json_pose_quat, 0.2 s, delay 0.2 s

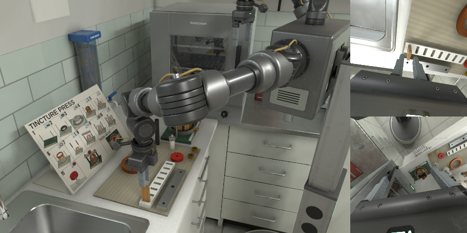R 316 -21 1386, 0 0 -100, 0 100 0, 110. L 353 553 1026, 0 0 -100, 28 -96 0, 23. Base. Camera -175 1094 1650, 53 -71 -46, -80 -60 0
{"right": {"position": [0.316, -0.021, 1.386], "rotation": [0.000, -0.001, -1.000, 0.000], "gripper": 0.110}, "left": {"position": [0.353, 0.553, 1.026], "rotation": [0.000, 0.990, 0.144, 0.000], "gripper": 0.023}, "base": [0.000, 0.000, 0.000]}

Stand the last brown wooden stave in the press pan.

{"left": {"position": [0.353, 0.551, 0.990], "rotation": [0.000, 0.989, 0.145, -0.002]}}
